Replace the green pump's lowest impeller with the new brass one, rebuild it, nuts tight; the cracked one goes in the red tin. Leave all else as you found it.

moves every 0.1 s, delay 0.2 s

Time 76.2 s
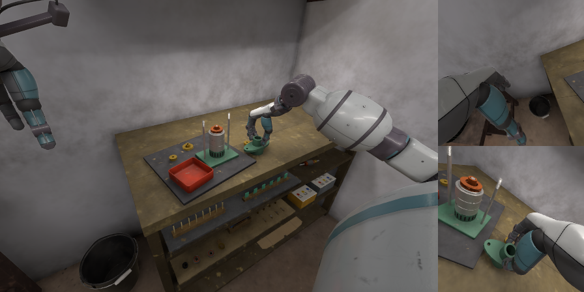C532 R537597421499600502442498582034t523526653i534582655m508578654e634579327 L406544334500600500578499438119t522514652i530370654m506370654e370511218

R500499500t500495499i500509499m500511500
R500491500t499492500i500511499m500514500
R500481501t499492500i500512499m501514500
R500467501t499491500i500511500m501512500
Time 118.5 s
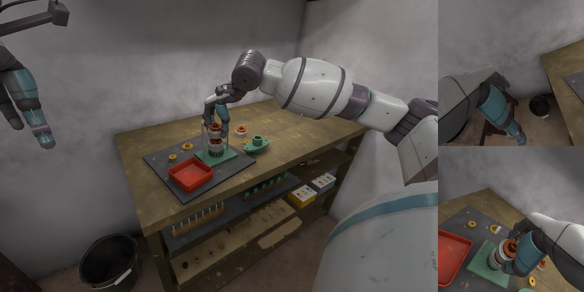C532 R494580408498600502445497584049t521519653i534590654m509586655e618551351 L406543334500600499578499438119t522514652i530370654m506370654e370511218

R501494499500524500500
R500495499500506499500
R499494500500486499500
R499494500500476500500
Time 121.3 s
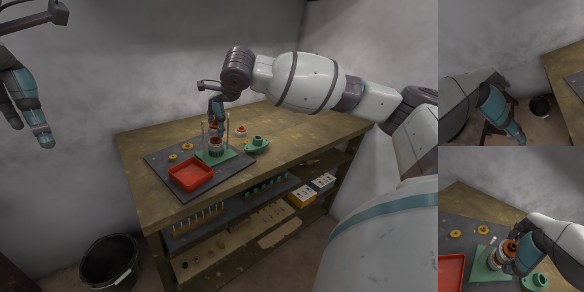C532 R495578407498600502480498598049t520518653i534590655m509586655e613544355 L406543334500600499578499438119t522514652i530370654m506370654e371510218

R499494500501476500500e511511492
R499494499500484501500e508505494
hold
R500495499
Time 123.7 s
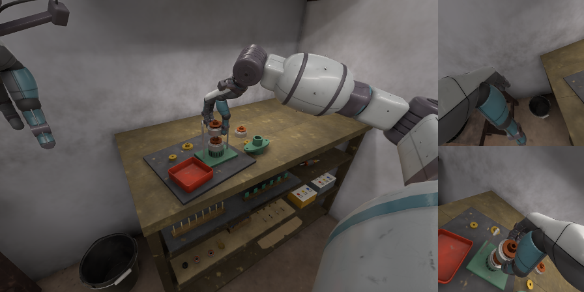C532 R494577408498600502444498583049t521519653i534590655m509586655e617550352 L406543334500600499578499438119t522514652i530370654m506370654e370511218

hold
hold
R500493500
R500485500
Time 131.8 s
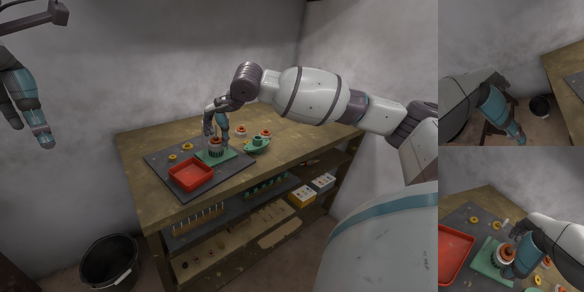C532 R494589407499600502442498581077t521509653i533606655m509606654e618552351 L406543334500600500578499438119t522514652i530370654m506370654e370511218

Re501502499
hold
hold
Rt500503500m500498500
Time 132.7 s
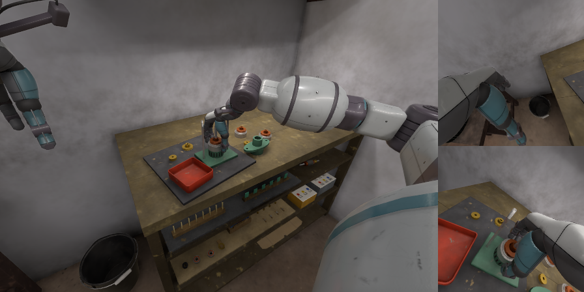C532 R494594407499600502442498581067t521515653i534603655m509601654e619554350 L406544334500600500578499438119t522514652i530370654m506370654e370511218

Rt500504500m500495500
Rt500503500i500495500m500495500
Rt500499500i500495500m500495500
Rt500498500i500494500m500495500
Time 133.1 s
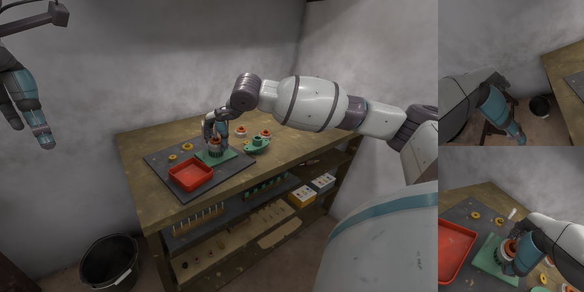C532 R494594407499600502442498581058t521518653i534598655m509595654e619554350 L406544334500600500578499438119t522514652i530370654m506370654e370511218

Ri500494500m500495500
Rt500506500i499496499m500498499
Rt501521497i499490498m500492497
Rt503535493i498484496m499486495
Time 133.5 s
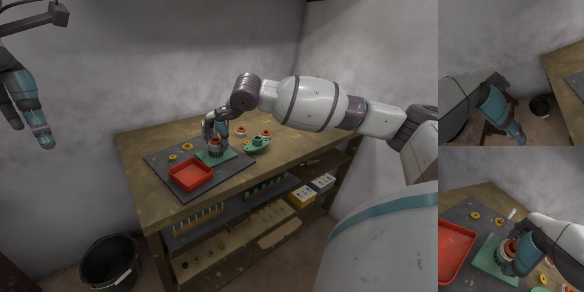C532 R494594407499600502442498581055t521517653i534593655m509591655e619554350 L406544334500600500578499438119t522514652i530370654m506370654e370511218

Rt503538491i498481496m499484495
Rt504538491i498479496m499482495
hold
Ri498479495
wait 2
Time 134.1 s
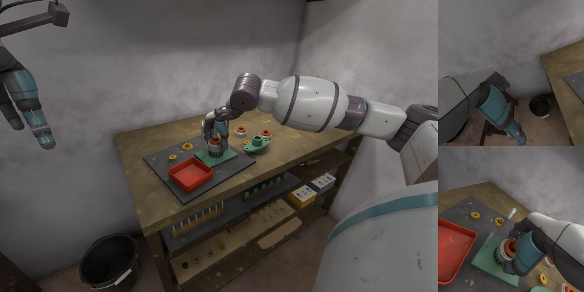C532 R494594407499600502442498582050t521520653i535592655m508588654e619554350 L406544334500600500578499438119t522514652i530370654m506370654e370511218

R500498499
R500496499
R499494500
R499493500
hold
R500495499
hold
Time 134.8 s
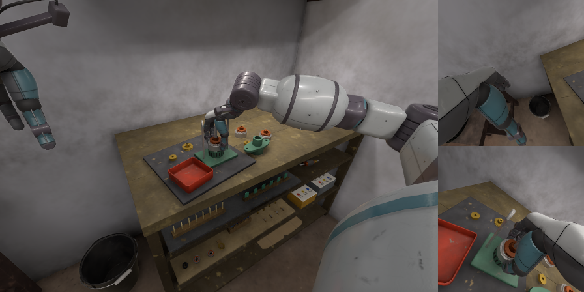C532 R494593407499600502442498581050t521520653i535592655m508588654e619554350 L406544334500600500578499438119t522514652i530370654m506370654e370511218

hold
R500491499
R500484500
R500479500
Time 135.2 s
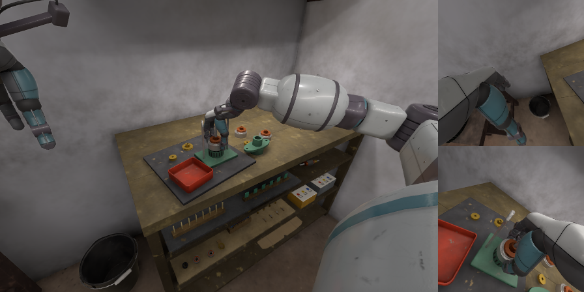C532 R494593407499600502442498581050t521520653i535592655m508588654e619554350 L406544334500600500578499438119t522514652i530370654m506370654e370511218

R500478499
R500476499
R500476499t503539490m501485495
R499477500
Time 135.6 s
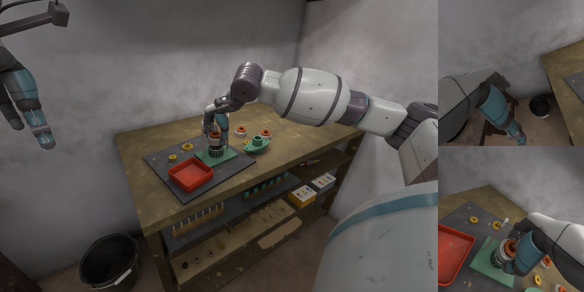C532 R494586407499600502442497581050t521520653i535592655m508588654e618553350 L406544334500600500578499438119t522514652i530370654m506370654e370511218

R500479500
R500479499
R500479499
R500481500
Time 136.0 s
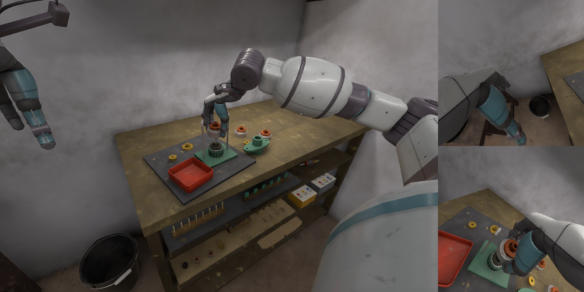C532 R494577407499600502442497581050t521520653i535592655m509588654e617551352 L406544334500600500578499438119t522514652i530370654m506370654e370511218

R500483500
R500480501
R501475502
R503470504
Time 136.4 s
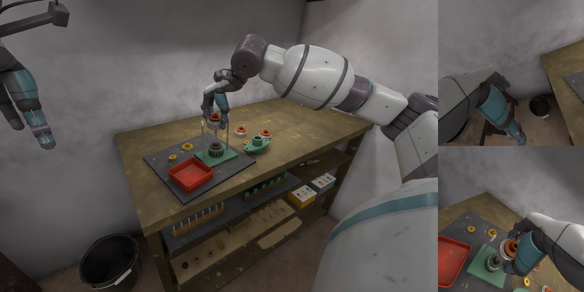C532 R494570407499600502442498581050t521520653i535592655m509588654e616549353 L406544334500600500578499438119t522514652i530370654m506370654e370511218

R505470508
R509475515
R514484522
R519494529
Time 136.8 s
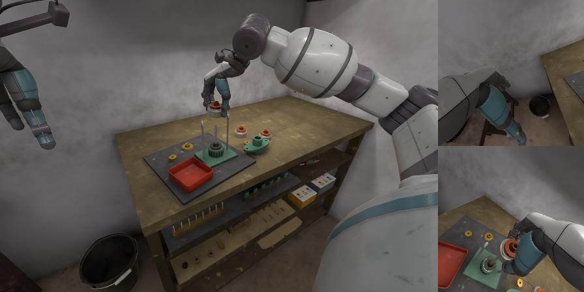C532 R495559409498600502442497581050t521520653i535592655m509588654e614545354 L406544334500600500578499438119t522514652i530370654m506370654e370511218

R523504534t505539490i496479495
R526512539
R527516542e506507496
R528518543
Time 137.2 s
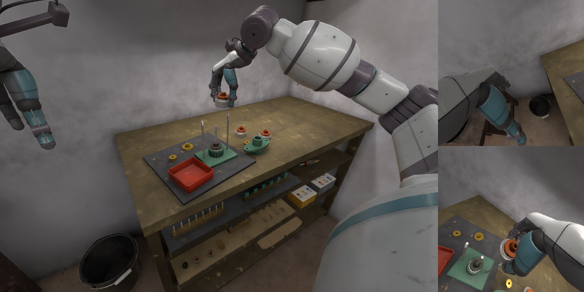C532 R502556420499600502442498581050t521520653i535592655m509588654e615546354 L406544334500600500578499438119t522514652i530370654m506370654e370511218

R529518543
R528517543
R528518543
R528520543
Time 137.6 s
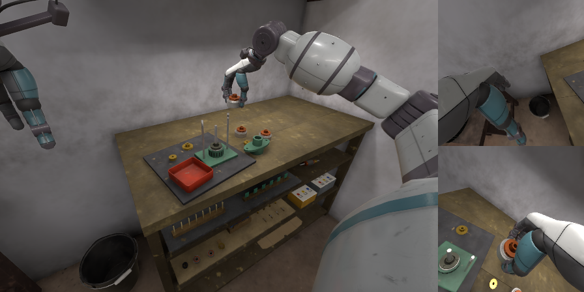C532 R514563438499600501442498581050t521520653i534592655m509588654e616548353 L406543334500600500578499438119t522514652i530370654m506370654e370511218

R528521542
R526526539
R523531535
R519538529
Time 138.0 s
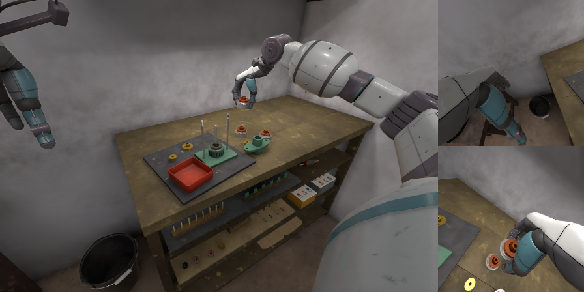C532 R526571456499600501442498581050t521520653i534592655m509588654e615548353 L406543334500600500578499438119t522514652i530370654m506370654e370511218

R515542524
R511547517
R507548510
R503541504
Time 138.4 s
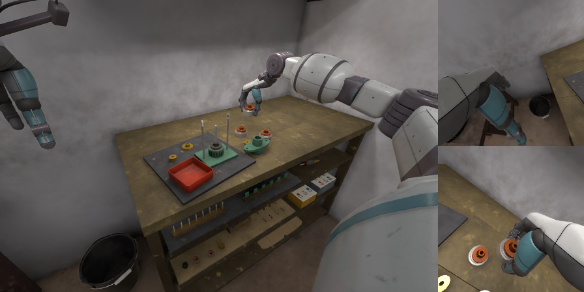C532 R535589470499600501442498581050t521520653i534592655m509588654e614546355 L406543334500600500578499438119t522514652i530370654m506370654e370511218

R501528501
R499513499
R499504499
hold
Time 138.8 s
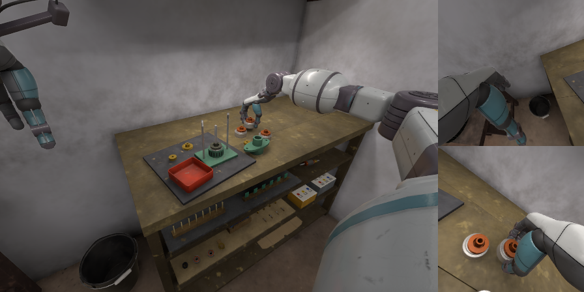C532 R537604472499600501442498581050t521520653i534592655m509588654e613547355 L406543334500600500578499438119t522514652i530370654m506370654e370511218

R500499500
R500499500
R500503500
R500507500
hold
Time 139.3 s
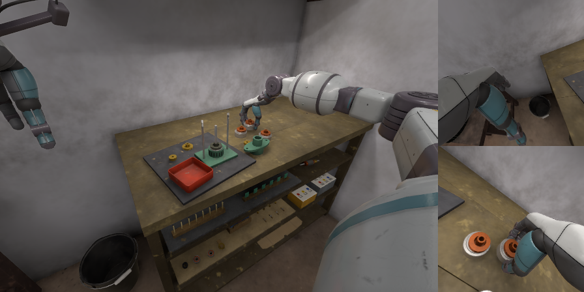C532 R537605472499600502442498581050t521520653i534592655m509588654e614547355 L406543334500600500578499438119t522514652i530370654m506370654e370511218

R500501500
hold
hold
Rt501520496i498489498m500492498
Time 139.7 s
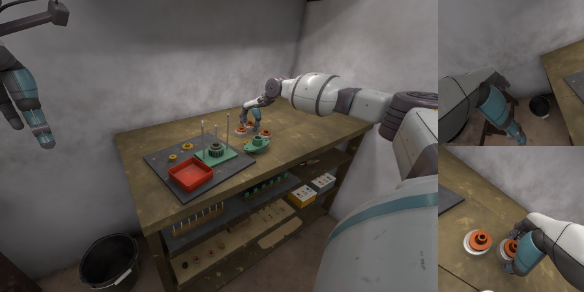C532 R537607472499600502442498581050t521520653i534592655m509588654e613547355 L406543334500600500578499438119t522514652i530370654m506370654e370511218

Rt500501500i500499500m500499500
Rt500499500i500501500m500501500
hold
Rt500501500i500501500m500501500
Rt501500500i500501500m500501500
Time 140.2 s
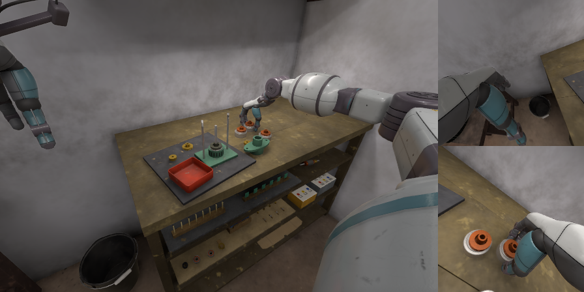C532 R537607472499600502442498581054t521517653i534594655m509590654e613547355 L406543334500600500578499438119t522514652i530370654m506370654e370511218

R500500500500501500500t500497500i500505500m500505500
R500499500t500495500i499509500m500512500
R500491500t500492500i499510500m500513500
R500480500t500494500i499508500m500511500
R499467499t500497500i500503500m500505500
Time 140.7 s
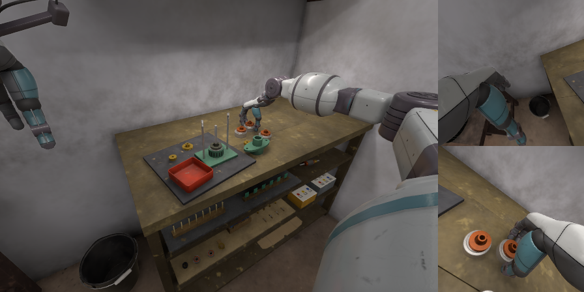C532 R537607472499600502443498582065t521514654i534600655m509598654e614547355 L406543334500600500578499438119t522514652i530370654m506370654e370511218

R498459497i500501500
R494459491t500501500
R489467483e505501497
R483474474e507503495
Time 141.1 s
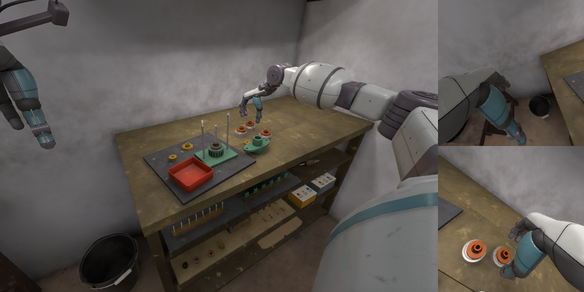C532 R536592471499600502443498582075t521510653i534605655m509605654e614547355 L406543334500600500578499438119t522514652i530370654m506370654e370511218

R478477467500499500500
R475476462
R473475459
R473476459
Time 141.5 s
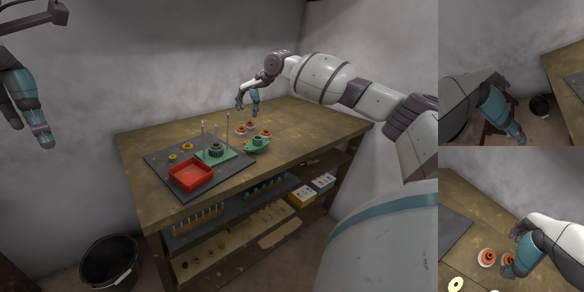C532 R528581460498600503442497582075t521510653i534605655m509605654e616549353 L406543334501600500578499438119t522514652i530370654m506370654e370511218

R473476459
R473477459
R473476459
R473476459
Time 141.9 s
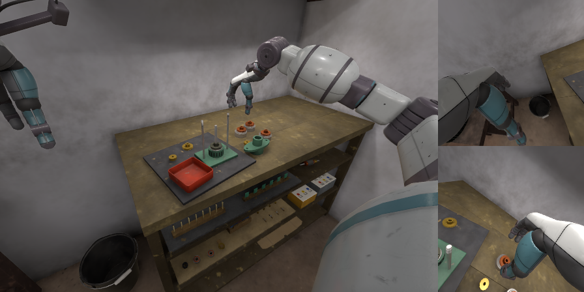C532 R516569440498600503442497582075t521510653i534605655m509605654e618551351 L406543334500600500578499438119t522514652i530370654m506370654e370511218

R472476459
R472476459
R473479460
R475488462
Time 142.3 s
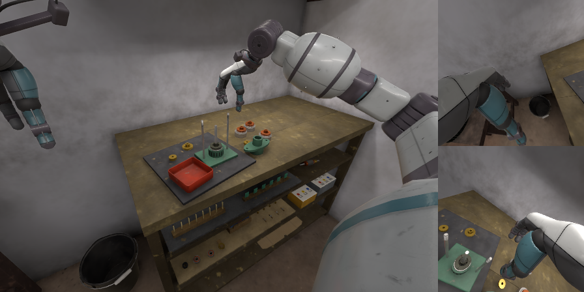C532 R506560425498600503442496582075t521510653i534605655m509605654e617549352 L406543334500600500578499438119t522514652i530370654m506370654e370511218

R478499466
R483514475
R489526484
R495530491
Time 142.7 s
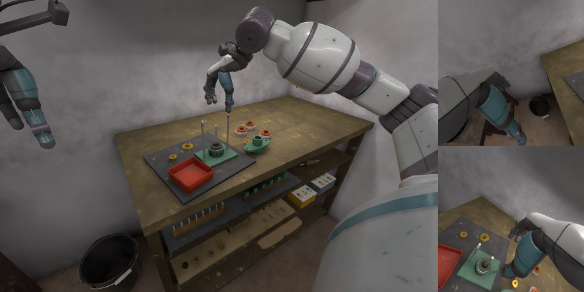C532 R496557410498600503442497582075t521510653i534605655m509605654e614545354 L406543334500600500578499438119t522514652i530370654m506370654e371511218

R498525496
R499514499
R500505500
hold
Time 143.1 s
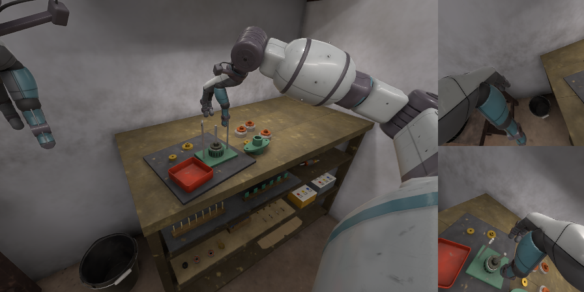C532 R493568407498600503442497582075t521510654i534605655m509605654e615548353 L406543334500600500578499438119t522514652i530370654m506370654e370511218

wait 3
Rt500499500i499501500m500499500
Rt500494501i497507501m499487497
Rt500486500i493516500m498464478
Rt500480499i490520498m499456455
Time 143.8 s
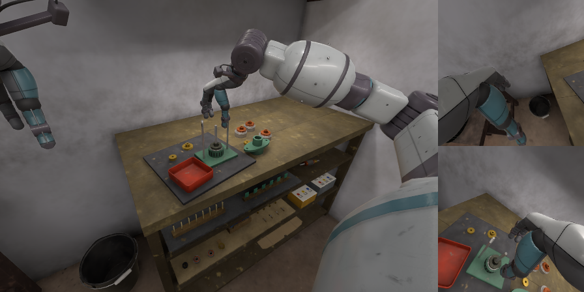C532 R494568407498600502442497582075t521510654i533605655m509605654e616548353 L406543334500600500578499438119t522514652i530370654m506370654e370511218

Rt500482498i492516497m501465451
Ri495509498m502484465
Rt501496499m501495485
Rm500498492
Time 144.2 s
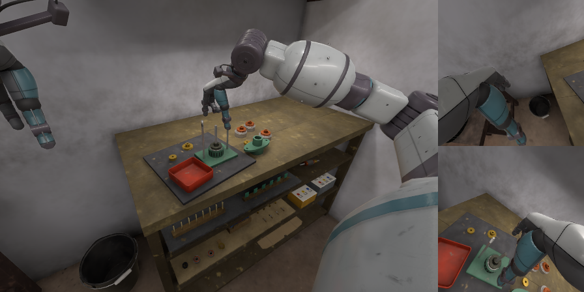C532 R494568407498600502442497582082t521491653i524626654m507560613e616548353 L406543334500600500578499438119t522514652i530370654m506370654e370511218

Rm500500494
Rt500503501i499497501
Rt500506501i499494502m500500498
Rt500509501i500491502
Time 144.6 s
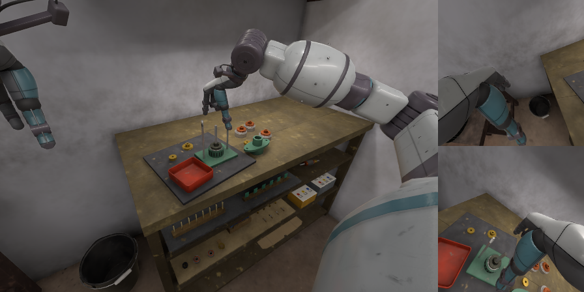C532 R494568407498600502442497582085t521487652i522630653m508554595e616548353 L406543334500600500578499438119t522514652i530370654m506370654e370511218

Rt500510500i500489501
Rt500511500i500489500
Rt500511500i500490499
Rt500511500i500490500
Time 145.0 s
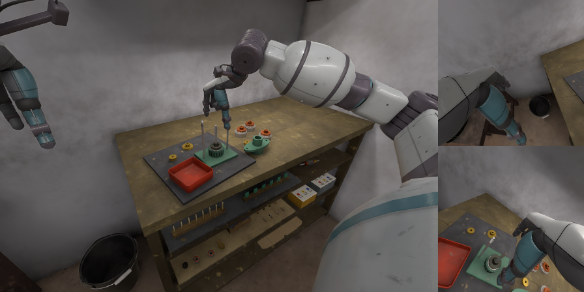C532 R494568407498600502442497582068t522497653i522617655m508554593e616548353 L406543334500600500578499438119t522514652i530370654m506370654e370511218

Rt500511500i500490500
Rt500511500i500489500
Rt500511500i500489500
Rt500510500i500490500
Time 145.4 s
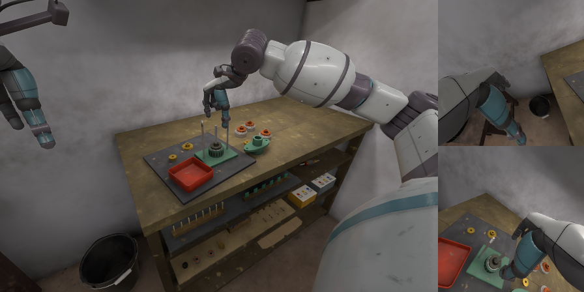C532 R494568407498600502442497582049t522511653i522605655m508554593e616548353 L406543334500600500578499438119t522514652i530370654m506370654e370511218

Rt500507500i500495500
Rt500502500i500496500
Rt500502500i500498500
Rt500509499i501488499m500500498
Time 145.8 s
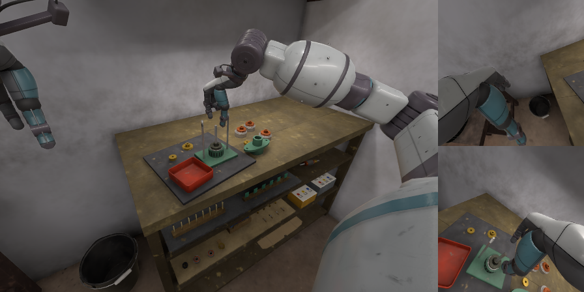C532 R494568407498600502442497582033t522521653i522594655m508554593e616548353 L406543334500600500578499438119t522514652i530370654m506370654e370511218

Rt499500500i500499500m500500499
R500504500t500499500m500500501
R500510500t500497500m500500501
R500520500t500499500e504503497
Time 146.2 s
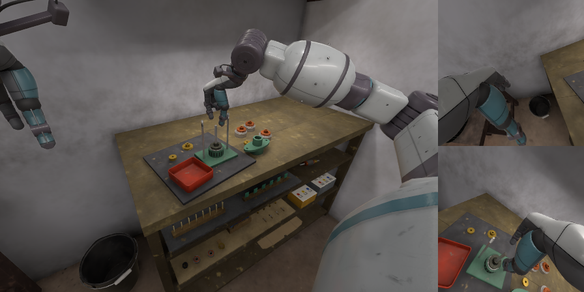C532 R493568407498600502442497582026t521525653i522589654m508554592e616548353 L406543334500600500578499438119t522514652i530370654m506370654e370511218

R501529500i500501500e506504495
R501533499e507507494
R500532499
R500530499
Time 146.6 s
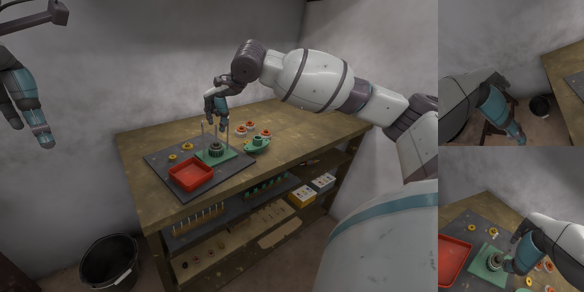C532 R494577407499600502442497582030t521523653i522592655m508554593e618550351 L406543334500600500578499438119t522514652i530370654m506370654e371510218

R501530500
R500526500
R500521500
R500515499
